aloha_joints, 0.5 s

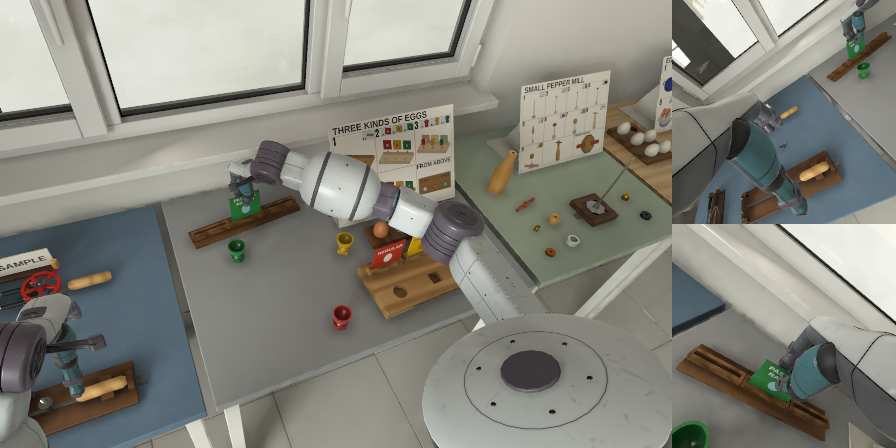R joints 119 12 -77 66 51 -70 48, 985 94 99, 3 1 -100, 99 14 3, 0, tips 22 49 153, 30 67 155, 5 68 155. L joints 49 71 25 122 74 -98 23, 579 507 261, 0 0 -100, -100 0 0, 119, tips 21 14 152, 30 -130 154, 6 -130 154. Torso joints 277. Base. Camera 110 311 1022, 57 -34 -75, -41 -91 10
[0.851, 1.233, 0.429, 2.133, 1.298, -1.714, 0.401, 1.00, 0.021, 0.014, 0.152, 0.030, -0.130, 0.154, 0.006, -0.130, 0.154, 2.074, 0.202, -1.349, 1.148, 0.888, -1.215, 0.840, 0.00, 0.022, 0.049, 0.153, 0.030, 0.067, 0.155, 0.005, 0.068, 0.155, 0.277, 0.000, 0.000, 0.000]

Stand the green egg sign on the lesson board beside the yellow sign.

[0.850, 1.233, 0.428, 2.133, 1.297, -1.713, 0.401, 1.00, 0.021, 0.013, 0.152, 0.030, -0.130, 0.154, 0.006, -0.130, 0.154, 2.119, 0.224, -1.335, 1.181, 0.913, -1.247, 0.838, 0.00, 0.024, 0.065, 0.147, 0.029, 0.058, 0.151, 0.006, 0.062, 0.152, 0.277, 0.000, 0.000, 0.000]
